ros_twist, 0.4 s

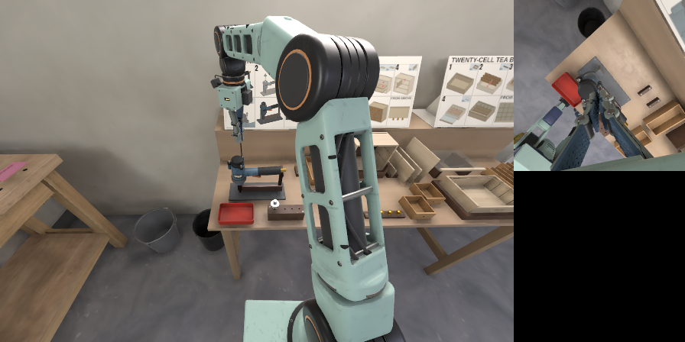R 556 210 1104, -1 -1 -100, 92 -38 0, 3. Base. Camera 1 137 1472, 72 1 -70, 2 -100 0

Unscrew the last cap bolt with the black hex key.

twist: {linear: {x: -0.009, y: -0.001, z: -0.002}, angular: {x: 0.02, y: 0.03, z: 2.23}}
gripper: {position: 0.000}
cmd_vel: {linear: {x: 0.000, y: 0.000}, angular: {z: 0.000}}
